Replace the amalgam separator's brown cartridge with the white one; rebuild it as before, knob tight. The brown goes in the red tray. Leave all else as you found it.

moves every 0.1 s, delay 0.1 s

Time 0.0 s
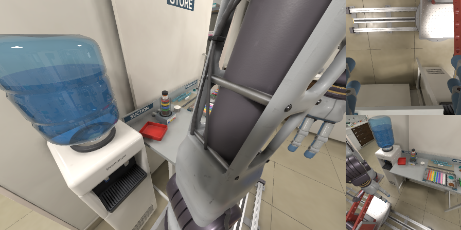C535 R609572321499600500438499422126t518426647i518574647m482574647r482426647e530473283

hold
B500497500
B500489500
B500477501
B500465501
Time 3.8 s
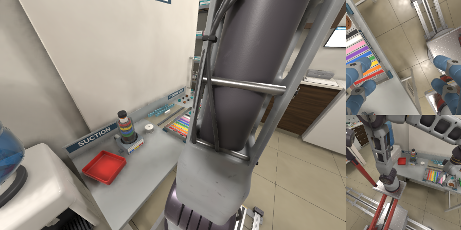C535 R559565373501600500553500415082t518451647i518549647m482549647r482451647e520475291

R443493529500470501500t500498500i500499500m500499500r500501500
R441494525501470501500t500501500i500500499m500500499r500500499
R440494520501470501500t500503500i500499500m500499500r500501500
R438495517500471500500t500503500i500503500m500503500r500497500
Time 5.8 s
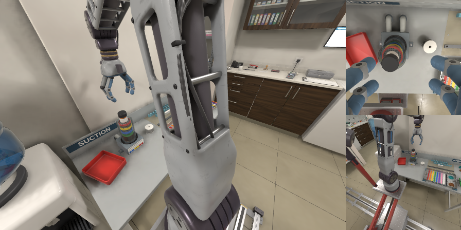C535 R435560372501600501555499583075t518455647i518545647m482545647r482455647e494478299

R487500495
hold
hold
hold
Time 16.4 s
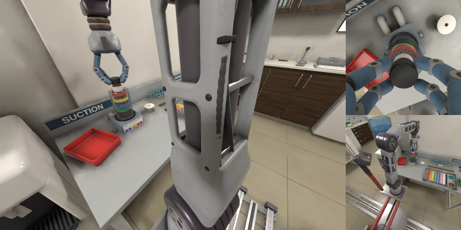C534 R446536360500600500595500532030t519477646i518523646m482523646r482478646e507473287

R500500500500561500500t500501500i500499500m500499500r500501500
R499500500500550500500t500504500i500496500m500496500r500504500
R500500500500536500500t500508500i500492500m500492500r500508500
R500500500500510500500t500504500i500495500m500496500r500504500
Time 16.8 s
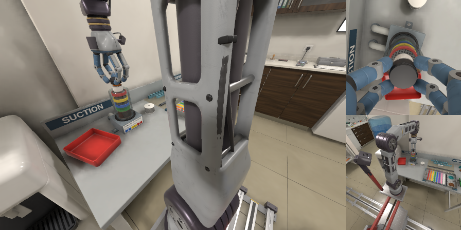C534 R446536360500600500589500455026t519479646i518521646m482521646r482479646e507473287

R500500500500484500500t500504498i500494498m500494498r500505498
R500500500500461500500t500516493i500476489m500476489r500523489
R500500500500447500500t500527486i500462478m500463478r500538478
R500500500500440500500t500528485i500460476m500462477r500538477
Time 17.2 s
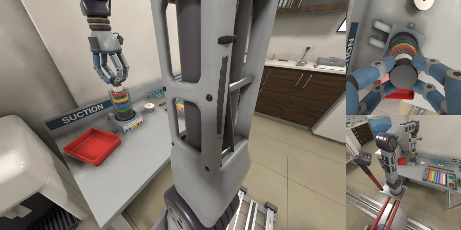C534 R446536360500600500599500484019t519483646i518518646m482516646r482484645e507473287

R500499500501438500500t499528484i500459474m500460475r500539475
R500499500501437500500t498526485i500460475m500462476r500538476
R500499500501437500500t498525486i500461476m500463477r500537477
R500499500500438500500t498524487i500462477m500464478r500536478
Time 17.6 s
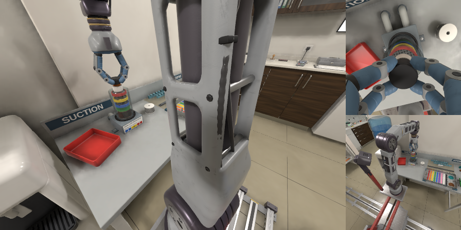C534 R446536360500600500575500566016t520485645i518517645m482516645r482485645e508473287

R499499500500438500500
R499499500500438500500r500536479
R499499500501437500500
R499499500501437500500t498523488i500463478r500535479
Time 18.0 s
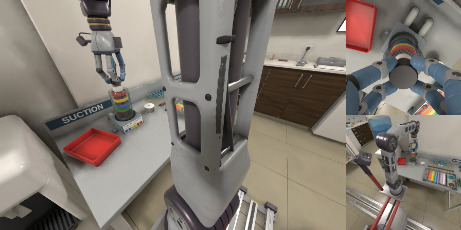C534 R446536360500600500495500600016t520485645i518517645m482516645r482485645e507473287

R499499499500438500500m501464479
R499499499500438500500
R500499499500438500500
R500499499500438500500
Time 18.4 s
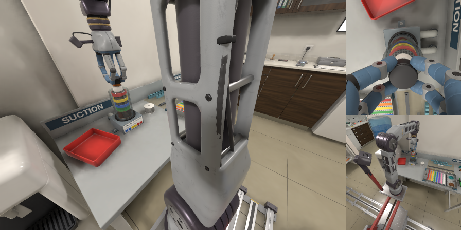C534 R446536360500600500419500559016t520485645i518517645m482516645r482485645e507473287

R500499499500438500500
R500499499500437500500
R500499499500437500500
R500499499500438499500
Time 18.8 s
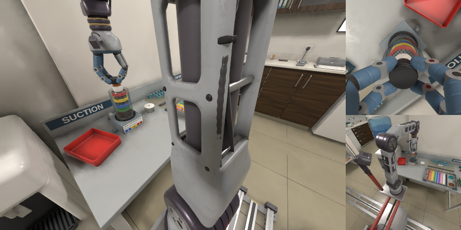C534 R446536360500600500404500473016t520485645i518517645m482516645r482484645e507473287

R500499499500438499500i501463478m501465479r501535480
R500499499500438500500
R500499499500438500500
R500499499501438500500
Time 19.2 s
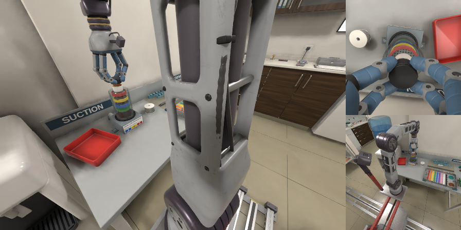C534 R446536360500600500460500408016t520485645i518517645m482515645r482484645e507473287

R500499499501439499500t499519491i501470484m501471484r501529485
R500499499501449499500t499507497i500487495m500488495r500512495
R500499500500461500500t500499500i500500501m500500501r500501500
R500499500500478500500i500501500m500501500r500499500
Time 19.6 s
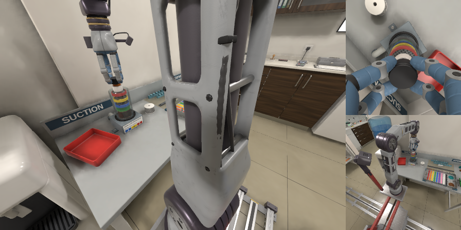C534 R446536360500600500537500407018t520484645i518517646m482516645r482484645e507473287

Rm500501500
Rt500500499i500500499r500500499
R500500500500500500500t499498499i500501499m500502499r500499499
Rt499493500i500506500m500508500r500493500
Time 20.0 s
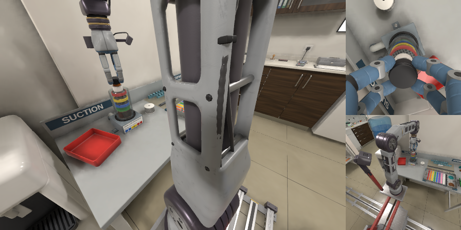C534 R446536360500600500548500412022t520482645i518520646m482518646r482482645e507473287

Rt498487501i500512500m500514500r500487501
R501500500500505500500t499484501i500514500m500516500r500483501
R501500500500516500500t499491501i500509501m500509501r500490501
R500500500500531500500t500503501i500496501m500497501r500503501
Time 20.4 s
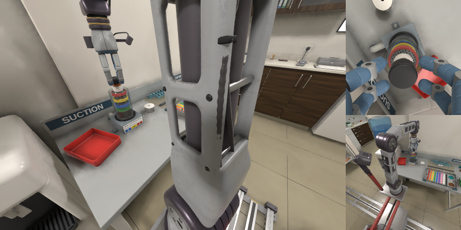C534 R446536360500600500544500410048t519468646i518531646m482532646r482469646e507473287

R499500500500546500500t500509501i500494501r500506501
R500500500500557501500t500510500i500495500r500505500
R500500500500561501500t500504500i500495500m500495500r500505500
R500500500499562501500t500502499i500495499m500496499r500505499
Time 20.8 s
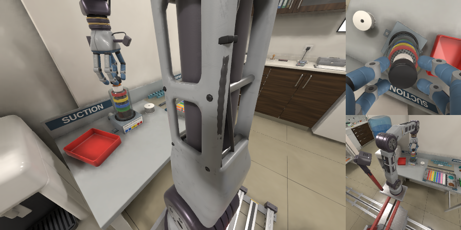C534 R446535360500600500466500406035t519476647i518527647m482526647r482473647e508473287

R500500500499562500500t500511496i500481494m500482494r500519494
R500500500500562500500t500501500i500498500m500498500r500502500
R500500500500562500500t500505499i500493498m500493498r500507498
R500499500500562501500t500495502i500506502m500505502r500495502
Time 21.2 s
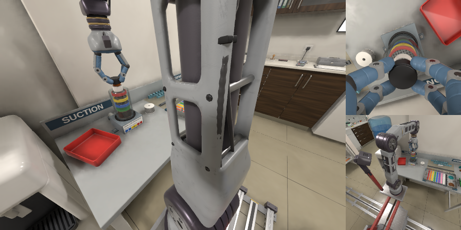C534 R446535360500600500406500467023t519480645i518519645m482520645r482480645e507473287

R500500500499563501500i500506502m500505502
R500500500499563501500i500507502m500506502r500495502
R500500500499562500500t500499501i500503501m500502501
R500500500500562500500i500499500r500499500
